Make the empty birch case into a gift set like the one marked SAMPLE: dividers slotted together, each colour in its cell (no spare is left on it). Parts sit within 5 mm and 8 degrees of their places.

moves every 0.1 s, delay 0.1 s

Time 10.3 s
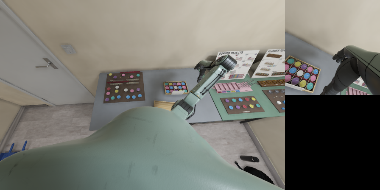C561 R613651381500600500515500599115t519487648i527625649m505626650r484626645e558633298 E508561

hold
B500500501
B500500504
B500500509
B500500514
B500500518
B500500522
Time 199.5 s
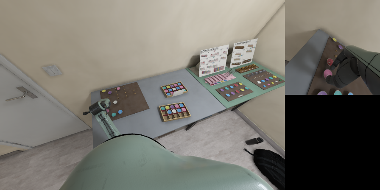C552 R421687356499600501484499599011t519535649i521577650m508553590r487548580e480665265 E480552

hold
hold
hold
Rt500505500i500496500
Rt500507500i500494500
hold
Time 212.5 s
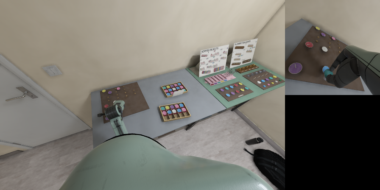C552 R456679347499600501498499600005t520537649i522570650m508553580r487550571e493668252 E480552

R552500500500505499500t500508498i501492498m500500499r500500499
R552500501500506499500t500510497i501491497m500501497r500501498
R552500501500506499500i502490497
R552500501500505499500t501511497i502489496m500501497r500501498
R553500501500505499500
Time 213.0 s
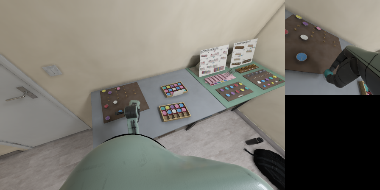C552 R485678347499600501508499600005t520538649i522570650m508554577r487551569e496668245 E480552

R552500501500506499500
R552501501500506499500
R552501501500505499500
R552500501500505499500
R552500501500506498500
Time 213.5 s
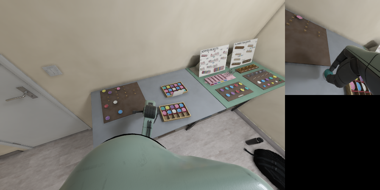C552 R514679347499600501518499598006t520537649i522570650m508554576r487551568e497668245 E480552

R552500502500506498500
R552500501500505499500
R552500501500505499500
R552500501500506499500
R552500501500506499500
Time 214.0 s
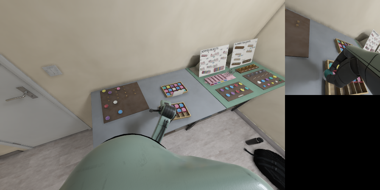C552 R543679348499600502528499596006t520537649i522570650m508554576r487551568e502668253 E480552

R552500501500505499500
R552500502500505499500
R553500502499506499500
R552500501500505499500
R551500501500505499500
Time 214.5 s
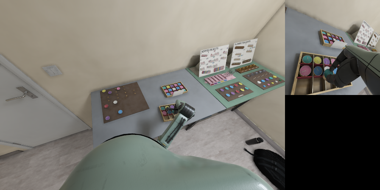C552 R573679348499600501537499593006t520537649i522570650m508554576r487551568e514665263 E480552

R548501501500505499500
R541501501500505499500
R533502500500504499500
R522502501
R513502501500502499500
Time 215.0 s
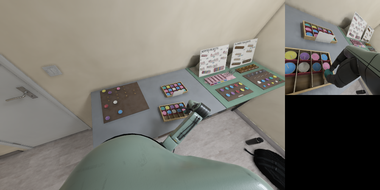C552 R595680348499600501544499590006t520537649i522570650m508554576r487551568e526661269 E480552

R506501500
Rt500508498i501492498r500500499
Rt500506499i501495499m500499501r500500501
Rm500499503r500499502
R499501500r500499503
